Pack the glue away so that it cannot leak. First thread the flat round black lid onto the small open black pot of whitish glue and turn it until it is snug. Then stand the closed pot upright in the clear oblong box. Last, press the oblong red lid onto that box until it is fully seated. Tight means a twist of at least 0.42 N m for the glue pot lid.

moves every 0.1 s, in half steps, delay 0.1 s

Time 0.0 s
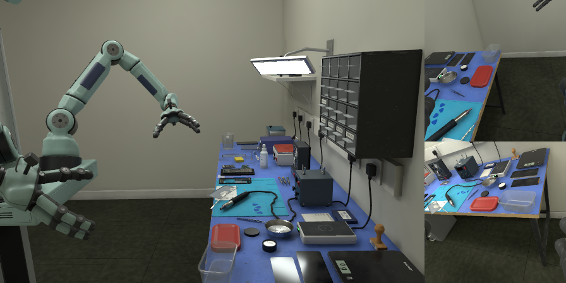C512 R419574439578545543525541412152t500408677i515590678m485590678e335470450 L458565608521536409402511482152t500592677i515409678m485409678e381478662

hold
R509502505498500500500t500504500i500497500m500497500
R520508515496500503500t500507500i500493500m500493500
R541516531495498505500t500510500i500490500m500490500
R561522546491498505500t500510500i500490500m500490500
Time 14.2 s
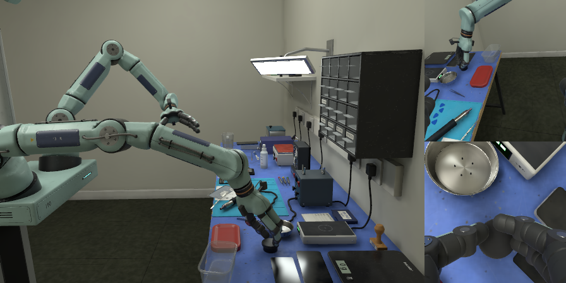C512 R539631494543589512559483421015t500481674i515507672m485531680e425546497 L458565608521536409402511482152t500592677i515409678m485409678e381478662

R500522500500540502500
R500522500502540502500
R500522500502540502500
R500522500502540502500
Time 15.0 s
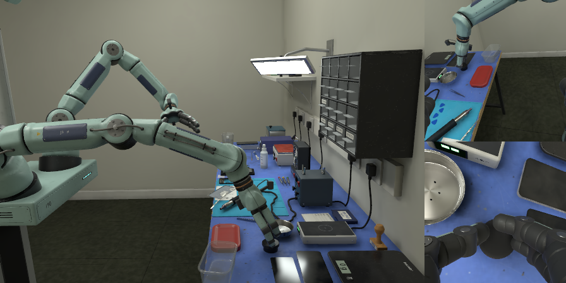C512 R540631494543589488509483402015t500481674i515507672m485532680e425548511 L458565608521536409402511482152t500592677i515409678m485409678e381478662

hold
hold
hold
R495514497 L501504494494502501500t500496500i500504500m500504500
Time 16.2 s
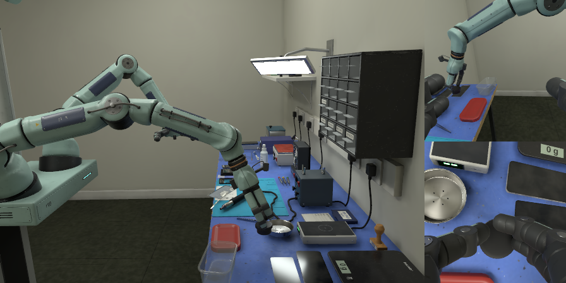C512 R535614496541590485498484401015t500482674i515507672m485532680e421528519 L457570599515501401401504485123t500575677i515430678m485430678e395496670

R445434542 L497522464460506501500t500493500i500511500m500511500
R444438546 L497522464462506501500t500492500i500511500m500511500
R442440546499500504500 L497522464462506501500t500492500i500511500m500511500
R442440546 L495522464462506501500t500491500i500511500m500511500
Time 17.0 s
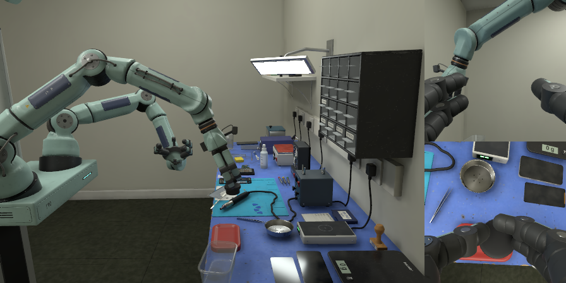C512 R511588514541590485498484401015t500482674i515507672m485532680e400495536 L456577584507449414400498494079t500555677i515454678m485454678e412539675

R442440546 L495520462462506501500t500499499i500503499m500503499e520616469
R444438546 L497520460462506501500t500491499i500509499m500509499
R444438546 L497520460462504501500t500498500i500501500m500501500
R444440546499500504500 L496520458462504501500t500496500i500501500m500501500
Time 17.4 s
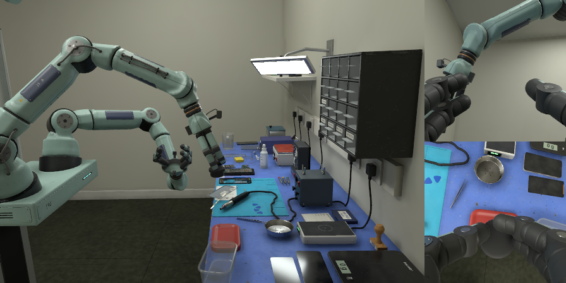C512 R499575524540590485498484401015t500482674i515507672m485532680e387484542 L455581577503427431400497499068t500548677i515458678m485458678e417564669

R444440546 L498516456462506501500i500496500m500496500
R444440546 L497512452462506503500i500497500m500497500
R442440546 L499510448462506503500
R435444543 L500506443462506501500
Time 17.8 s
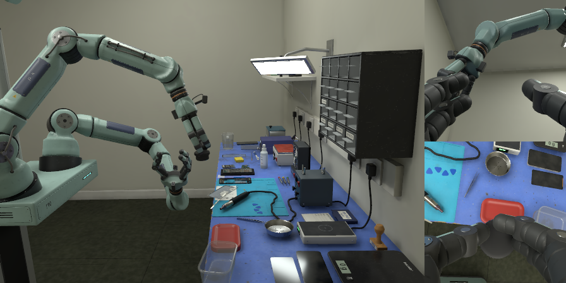C512 R487563533539591485498484401015t500482674i515507672m485532680e374476546 L455584568501411454400497504065t500545677i515458678m485458678e417588657

R431450540 L501500437462506501500
R425462528 L506490425462506503500
R422476521e429476512 L508480412462506503500
R429488512e437482509 L508466414468504502500
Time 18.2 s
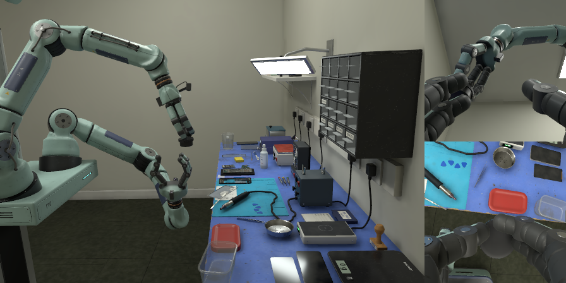C512 R473553541539591485498484401015t500482674i515507672m485532680e359469548 L456583556499402480400499510065t500545677i515457678m485457678e415606634

R442496506500502502500 L508454426474504504500e505494390
R460498503 L508442455484502502500e514470444
R476500501 L503440479e523460489
R488500502498500502500 L502446498
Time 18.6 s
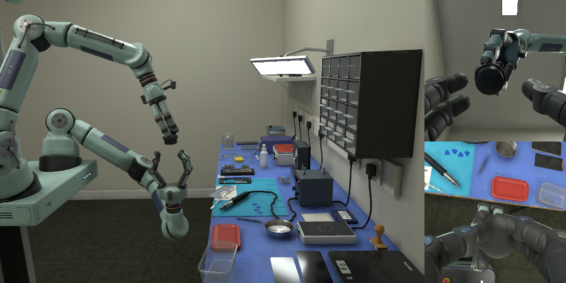C512 R460552542539591485498484401015t500482674i515507672m485532680e347465549 L458575542499400499401501513065t500545677i515457678m485457678e416607611

L500456500
L500470500
L500482500
L500492500500500500500
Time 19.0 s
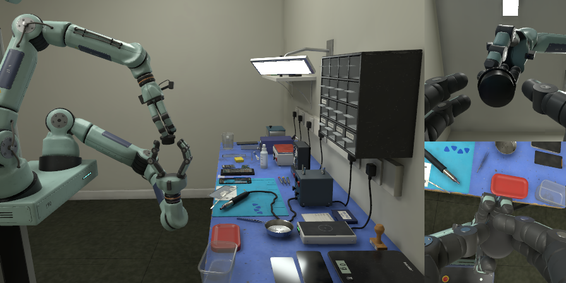C512 R459552543538591484498484401015t500482674i515507672m485532680e346465549 L458566541500400500401500513065t500545677i515457678m485457678e420601614

hold
hold
hold
hold
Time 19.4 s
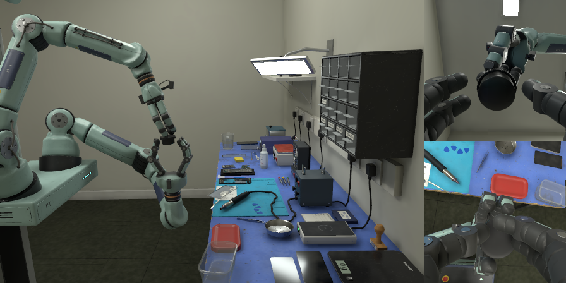C512 R459552543538591484498484401015t500482674i515507672m485532680e347465549 L458565541500400500401500513065t500545677i515457678m485457678e420600614

L498502498t500497500i500503500m500503500
L495504497t500495500i500505500m500505500
Lt500495500
L498500498t500495500i500505500m500505500
Lt500495500i500505500m500505500
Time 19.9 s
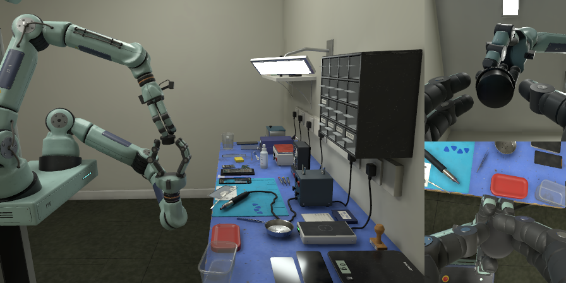C512 R459552543538591484498484401015t500482674i515507672m485532680e347465549 L457565541500400500401500513057t500540677i515461678m485461678e420601614

Lt500495500i500505500m500505500
Lt500495500i500505500m500505500
Lt500495500i500505500m500505500
Lt500495500i500505500m500505500
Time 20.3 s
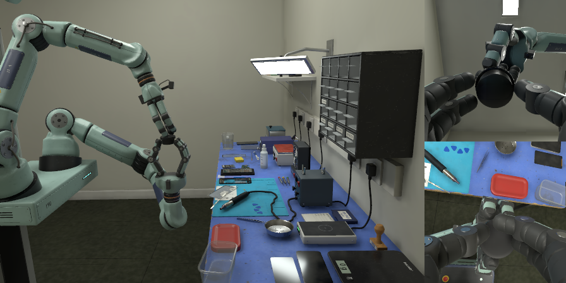C512 R459552543538591484498484401015t500482674i515507672m485532680e347465549 L457565541500400500401500513045t500534677i515467678m485467678e420600614

Lt500495500i500505500m500505500
L500498500t500501500i500505500m500505500
Lt500499500i500500501m500501500
Lt500490497i500506498m500506498
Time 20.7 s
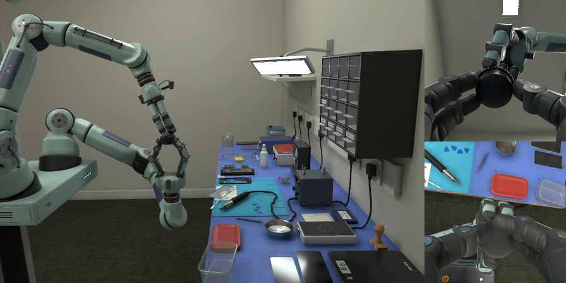C512 R459552543538591484498484401015t500482674i515507672m485532680e347465549 L457565541500400500401500513040t500533677i515471678m485471678e420600614

Lt500479493i500512496m500512496
Lt500474490i500518494m500518494
hold
Li500518494m500518494
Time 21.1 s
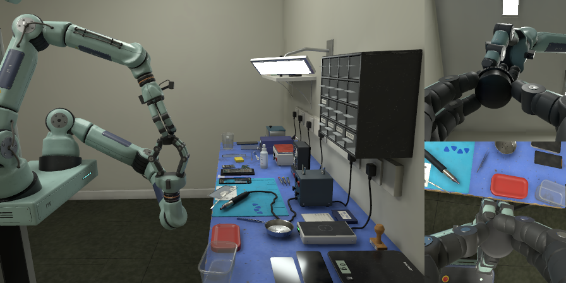C512 R459552543538591484498484401015t500482674i515507672m485532680e347465549 L457565541500400500401500513035t500529676i515472678m485471678e420600614

Lt500477492
hold
Rt500512494i500503501m500476492
R500498500t500498499i500516504m500489496
Rt500481502i500528506m500504498
R500496502t500476503i500528505m500510499
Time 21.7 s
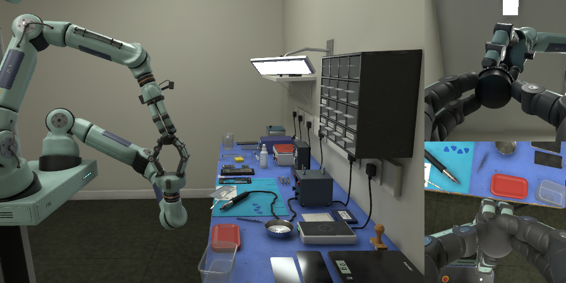C512 R459552542538591484498484401020t500480674i515515674m485531679e347465549 L457565541500400500401500513035t500529676i515472678m485472677e420600614

Rt500478502i500522502m500513499 L500500498
Rt500489501m500509500
Rt500497500m500503500
Ri500502500
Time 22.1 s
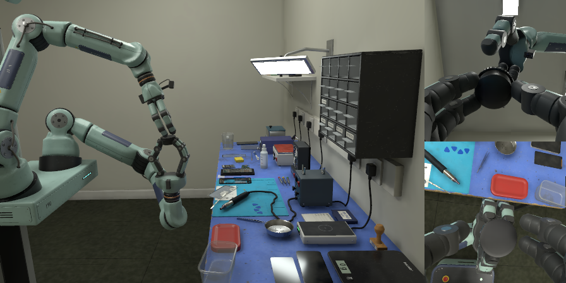C512 R459552543538591484498484401062t500457676i515540678m485542678e347465549 L457565541500400500401500513035t500529676i515472678m485472677e420600614

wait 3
R498498500
hold
R500496500
hold
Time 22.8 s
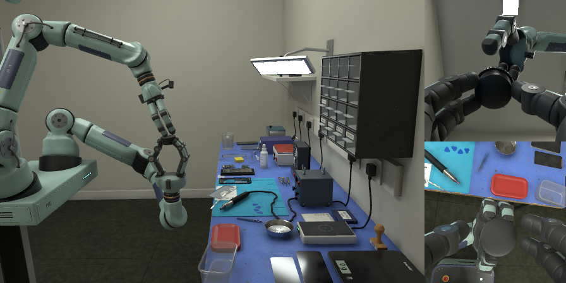C512 R459551543538591484498484401062t500457677i515541678m485542678e346465549 L457565541500400500401500513035t500529676i515472678m485472677e420600614

hold
R500500498503500506500
R497502496508502515500
R499504492511502525500
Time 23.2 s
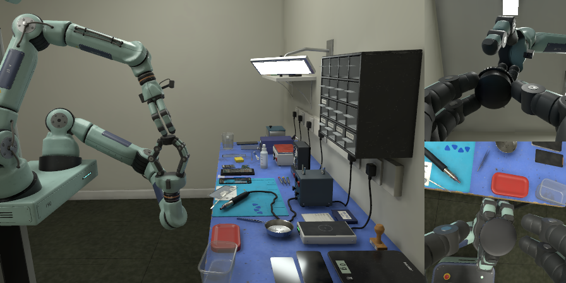C512 R458551543535592485498485401062t500457677i515541678m485542678e347465548 L457565541500400500401500513035t500529676i515472678m485472677e420600614

R499506492515502532500
R499508492515502534500
R501512494515504532500
R501516496514504526500
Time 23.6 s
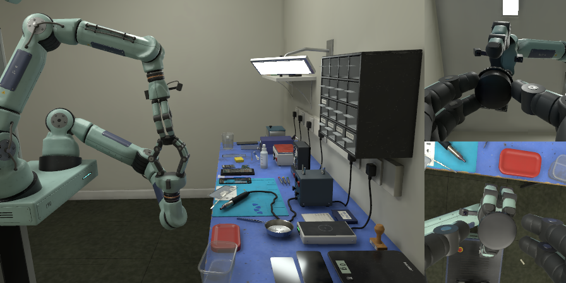C512 R458553541514599493499494400062t500457677i515541678m485542678e359466542 L457565541500400500401500513035t500529676i515472678m485472677e420600614

R502516498511502521500
R502512500508500515500
hold
hold
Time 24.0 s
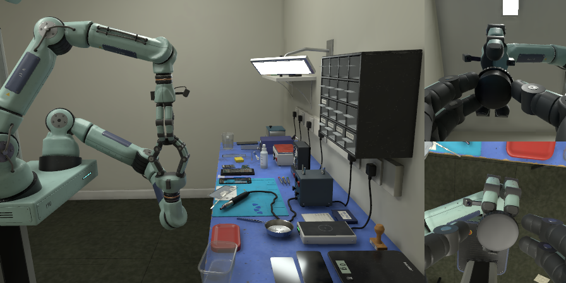C512 R458556541500600500498500400062t500457677i515541678m485542678e370470539 L457565541500400500401500513035t500529676i515472678m485472677e420600614

R498500500
hold
Rt500502500i500498500m500498500
R500502498t500505500i500495500m500495500
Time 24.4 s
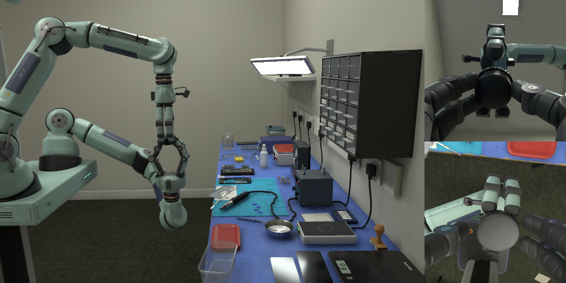C512 R458556541500600500498500400062t500457677i515541678m485542678e370470538 L457565541500400500401500513035t500529676i515472678m485472677e420600614

R500504498
Rt500505500i500495500m500495500
R500500500t500505500i500495500m500495500
Rt500505500i500495500m500495500
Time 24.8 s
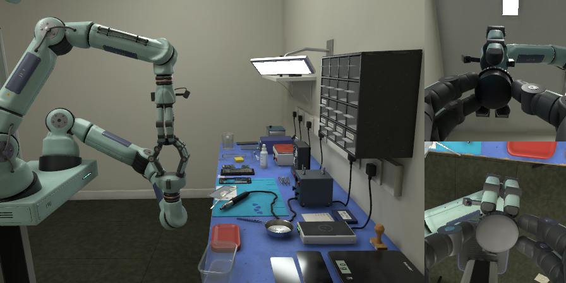C512 R458557541500600500498500400052t500462677i515536678m485537678e370470538 L457565541500400500401500513035t500529676i515472678m485472677e420600614

Rt500505500i500495500m500495500
Rt500504499i500497499m500497499
Rt500513497i500491498m500490498
Rt500522493i500484495m500483495
R500498500t500524492i500481495m500481495
Rt500524491i500480494m500479494
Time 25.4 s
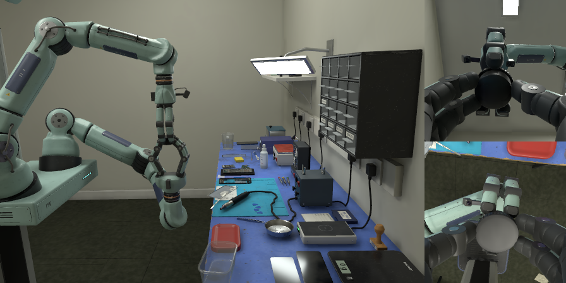C512 R458556541500600500498500400044t500467676i515533678m485534678e370470538 L457565541500400500401500513035t500529676i515472678m485472677e420600614

Rt500524492i500480495
hold
Lt500478493i500519494
hold
hold
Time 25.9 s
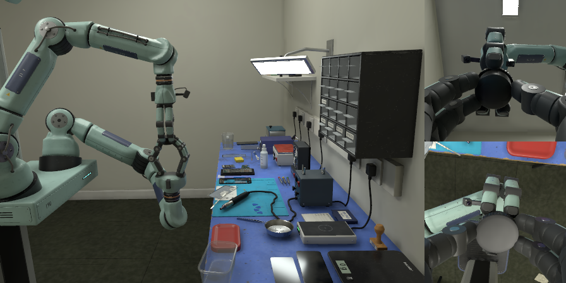C512 R458556541500600500498500400043t500467676i515533678m485534678e370470538 L457565541500400500401500513035t500529676i515472678m485472677e420600614

hold
L500500500500476500500
L500500500500452500500
L500502500500440500500
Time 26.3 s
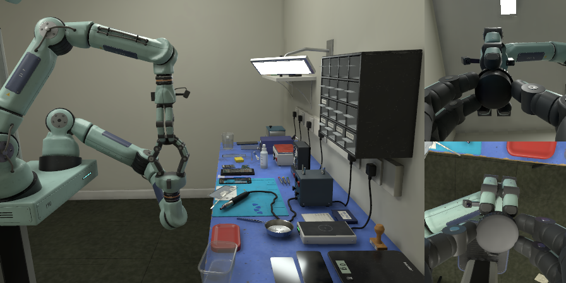C512 R458556541500600500498500400043t500467676i515533678m485534678e370470538 L457565541500400500400500502035t500529676i515472678m485472677e419601614

L500502500500438500500e486526504
R500498500 L500502500500438500500
L500500502500442500500e494510501
L500500502500462500500
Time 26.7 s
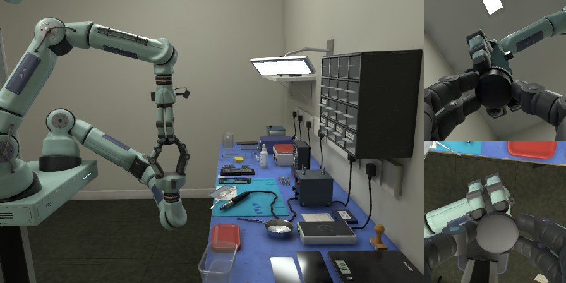C512 R458556541500600500498500400043t500467676i515533678m485534678e370470538 L457565540500400500409500459035t500529676i515472678m485472677e416607614

hold
L500502500
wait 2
Lt500488497i500510497m500509498
Lt500499500i500501500m500501500
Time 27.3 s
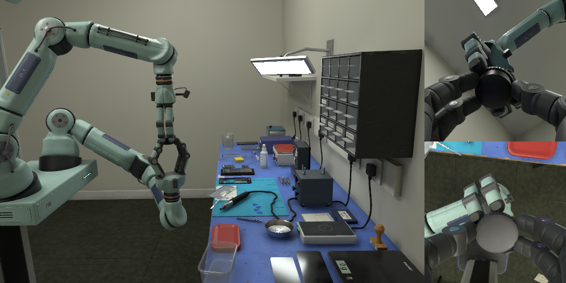C512 R458556541500600500498500400043t500467676i515533678m485534678e370470538 L457565540500400500414500449035t500529676i515472678m485472677e416607614

Lt500501500i500499500m500499500
hold
Lt500500499i500499500m500499500
Lt500500499i500499500
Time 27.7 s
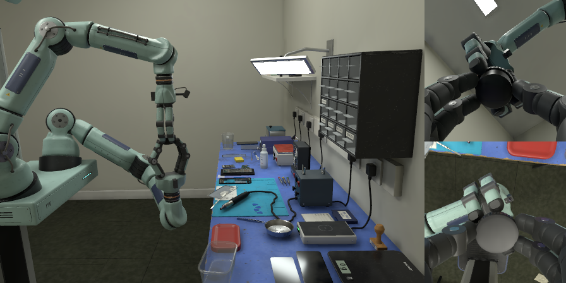C512 R458556541500600500498500400043t500467676i515532678m485534678e370470538 L457565541500400500414500449040t500532677i515470678m485470678e416607614

Lt500504500i500495500m500495500
Lt500506500i500494500m500493500
Lt500506500m500493500
L500500500t500503500m500497500
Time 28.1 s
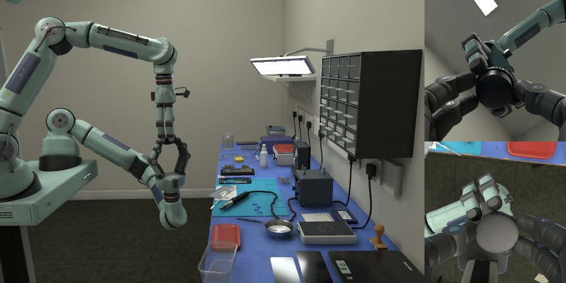C512 R458556541500600500498500400043t500467676i515533678m485534678e370470538 L457565541500400500414500449047t500535676i515466678m485466678e416607614

hold
Lm500501500
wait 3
L500502500
L500502500500520500500
L500500500500554500500
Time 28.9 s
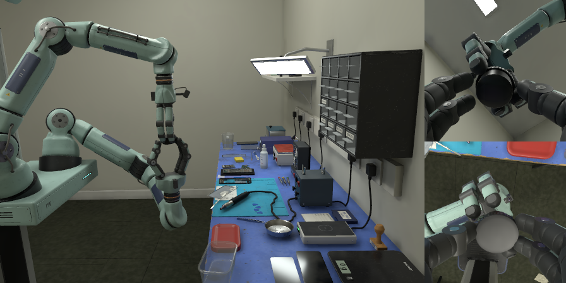C512 R458556541500600500498500400043t500467676i515533678m485534678e370470538 L457565541500400500413500450052t500538676i515464678m485463678e416607614

L500498500500580500500e526458496
L498500500500590500500
L500500500500572500500
L500498498500538500500
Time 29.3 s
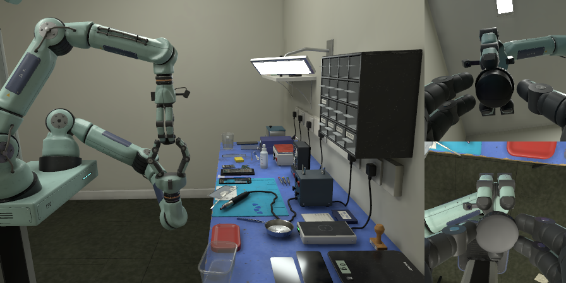C512 R458556541500600500498500400043t500467676i515533678m485534678e370470538 L457565541500400500400500503052t500538676i515464678m485463678e420600614

L500498500
hold
hold
L500498500t500497500i500503500m500503500
L502498500t500496500i500505500m500505500
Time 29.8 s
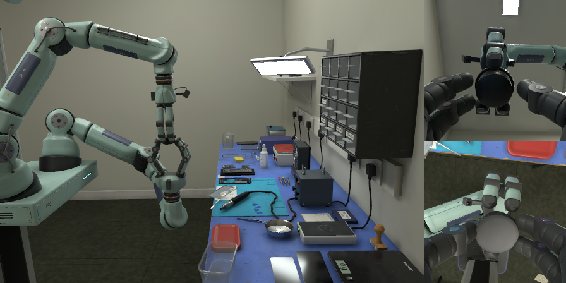C512 R458556541500600500498500400043t500467676i515533678m485534678e370470538 L457565541500400500401500513052t500538676i515464678m485463678e421598613

L502498500t500496500i500505500m500505500
Lt500496500i500505500m500505500
L500498500t500496500i500505500m500505500
Lt500496500i500505500m500505500
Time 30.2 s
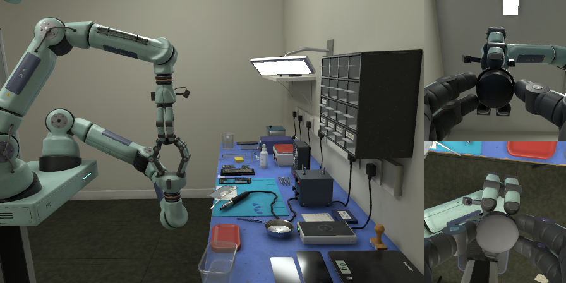C512 R458556541500600500498500400043t500467676i515533678m485534678e370470538 L458565541500400500401500513043t500534676i515469678m485468678e421598613

Lt500501500i500505500m500505500
L500498500500496500500t500496499i500503499m500503499
L500498498500476500500t500486496i500509497m500509497
L500498500500454500500t500476492i500515495m500515495
